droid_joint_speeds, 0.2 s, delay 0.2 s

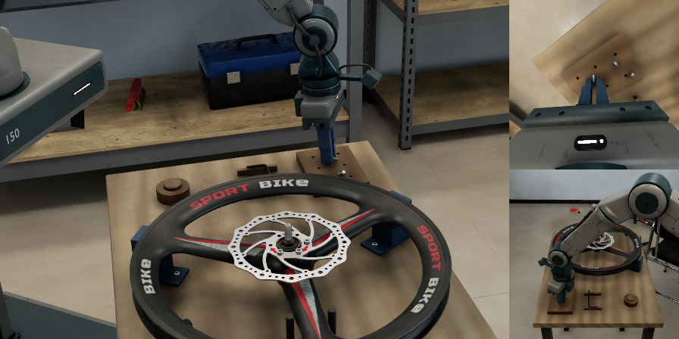R joints -16 55 1 85 -2 36 10, 642 173 32, 9 1 -100, 14 -99 0, 7. Torso joints 555. Camera 1099 -1018 745, -39 77 -50, 90 42 -5

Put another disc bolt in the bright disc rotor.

[0.35, -0.28, 0.28, -0.10, -0.15, 0.51, -0.82, 1.00, 0.000]
